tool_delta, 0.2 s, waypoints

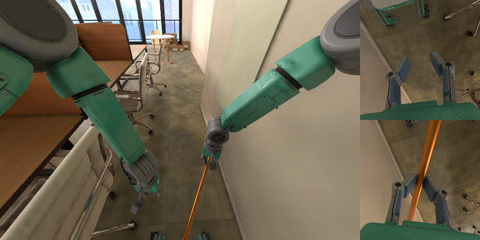R 131 517 296, 0 100 0, -91 0 42, 14. L -113 544 178, 0 100 0, -100 0 0, 40. Base. Head 0 40. Camera 1330, 0 65 76, 100 0 0

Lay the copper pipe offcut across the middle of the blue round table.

R501500499500500500486 L501500500500500500500 B530499500
